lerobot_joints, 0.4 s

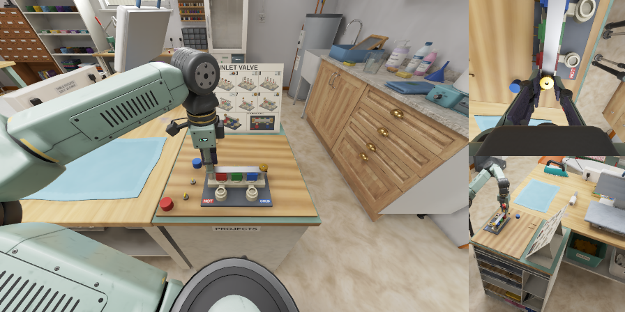R joints -82 112 61 122 56 100 -146, 557 71 108, 1 0 -100, -99 -11 -1, 23. Torso joints 560. Base. Head 0 43. Camera 239 0 435, 73 0 -68, 0 -100 0
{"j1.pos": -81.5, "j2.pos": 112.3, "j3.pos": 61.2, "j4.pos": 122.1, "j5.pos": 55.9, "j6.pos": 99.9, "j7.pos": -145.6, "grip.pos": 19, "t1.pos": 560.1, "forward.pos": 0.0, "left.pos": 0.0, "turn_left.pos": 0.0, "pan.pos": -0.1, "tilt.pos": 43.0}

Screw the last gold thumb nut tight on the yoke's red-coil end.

{"j1.pos": -78.4, "j2.pos": 107.0, "j3.pos": 58.7, "j4.pos": 122.2, "j5.pos": 58.4, "j6.pos": 105.1, "j7.pos": -105.3, "grip.pos": 0, "t1.pos": 559.2, "forward.pos": 0.0, "left.pos": 0.1, "turn_left.pos": 0.0, "pan.pos": -0.2, "tilt.pos": 43.0}
